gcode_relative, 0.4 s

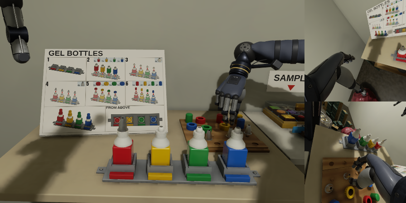R 464 -373 73, 0 0 -100, -7 100 0, 32, tips 15 23 125, 24 70 126, 6 70 125, -10 40 66, -21 39 60. L 523 227 323, 0 0 -100, -100 0 0, 96, tips 15 12 123, 21 -106 124, 4 -106 125, -13 -107 122, -28 -104 102. Base. Camera 201 323 351, 62 -72 -31, -75 -66 2

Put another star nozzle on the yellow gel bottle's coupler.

T1 G91 G1 X0.2 Y-0.2 Z-24.4 A0.0 B0.0 C0.0 S31.7
